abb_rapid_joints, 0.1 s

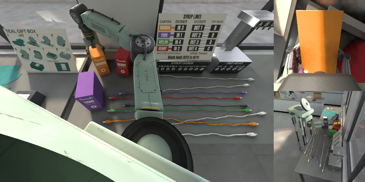R joints -20 101 -85 64 92 -91 37, 644 533 139, 12 13 -98, 73 -68 0, 85. Torso joints 612. Base. Head 24 57. Camera 220 29 548, 50 22 -84, 41 -91 0
MoveAbsJ [-19.6,100.8,-85.4,64.1,91.5,-90.9,36.9], vmax, fine, tool0;
g_MoveTo 84.8;
Set_torso [612.1];
Set_base [0.0,0.0,0.0];
Set_head [24.0,56.9];

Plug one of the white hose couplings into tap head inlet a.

MoveAbsJ [-19.7,101.1,-85.1,64.0,91.6,-91.2,36.9], vmax, fine, tool0;
g_MoveTo 73.3;
Set_head [24.1,56.8];
